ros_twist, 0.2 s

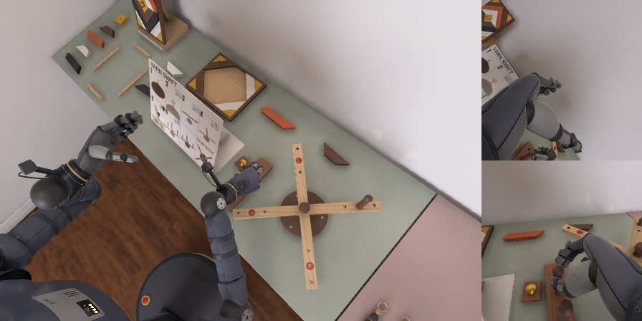R 666 -143 139, 44 37 -82, 71 -70 7, 25, tips 15 27 124, 23 67 125, 6 67 125, -10 40 66, -22 39 60. L 536 32 490, 59 -80 -9, -80 -60 3, 96, tips 15 12 123, 21 -106 124, 4 -106 125, -13 -107 122, -28 -104 102. Base. Camera 458 -405 1014, 24 31 -92, 48 -86 -17

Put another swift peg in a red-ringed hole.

right_twist: {linear: {x: 0.000, y: 0.000, z: 0.000}, angular: {x: 0.00, y: 0.00, z: 0.00}}
right_gripper: {position: 0.018}
right_thumb: {thumb_x: 0.001, thumb_y: 0.016, thumb_z: 0.000}
right_index: {index_x: 0.000, index_y: -0.019, index_z: 0.000}
right_middle: {middle_x: 0.000, middle_y: -0.017, middle_z: 0.000}
right_ring: {ring_x: 0.000, ring_y: 0.000, ring_z: 0.000}
right_little: {little_x: 0.000, little_y: 0.000, little_z: 0.000}
left_twist: {linear: {x: 0.000, y: 0.000, z: 0.000}, angular: {x: 0.00, y: 0.00, z: 0.00}}
left_gripper: {position: 0.096}
left_thumb: {thumb_x: 0.000, thumb_y: 0.000, thumb_z: 0.000}
left_index: {index_x: 0.000, index_y: 0.000, index_z: 0.000}
left_middle: {middle_x: 0.000, middle_y: 0.000, middle_z: 0.000}
left_ring: {ring_x: 0.000, ring_y: 0.000, ring_z: 0.000}
left_little: {little_x: 0.000, little_y: 0.000, little_z: 0.000}
cmd_vel: {linear: {x: 0.000, y: 0.000}, angular: {z: 0.00}}
